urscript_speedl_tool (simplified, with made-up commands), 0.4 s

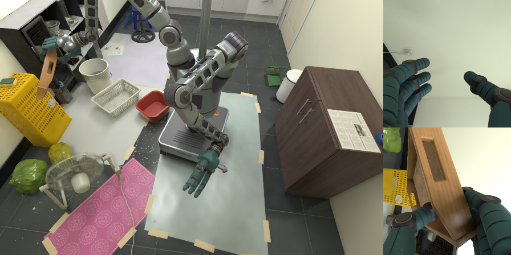R -933 806 1156, -90 36 -24, -34 -93 -10, 7, tips 0 -19 232, 37 15 235, 0 16 235, -37 16 235. L 38 1026 367, -52 -1 -85, 1 -100 0, 84, tips 0 57 232, 37 -55 235, 0 -55 235, -37 -55 235. Camera 1772, 3 81 59, 100 -3 0

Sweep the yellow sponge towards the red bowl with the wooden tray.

right: speedl(in_tool([-0.077, 0.075, 0.082, 0.61, 0.06, -0.06]), a=5)
right: rq_move(255)
right: set_thumb([0.000, 0.000, 0.000])
right: set_index([0.000, 0.000, 0.000])
right: set_middle([0.000, 0.000, 0.000])
right: set_ring([0.000, 0.000, 0.000])
left: speedl(in_tool([-0.001, -0.001, 0.002, 0.00, 0.00, 0.00]), a=5)
left: rq_move(148)
left: set_thumb([0.000, 0.000, 0.000])
left: set_index([0.000, 0.000, 0.000])
left: set_middle([0.000, 0.000, 0.000])
left: set_ring([0.000, 0.000, 0.000])
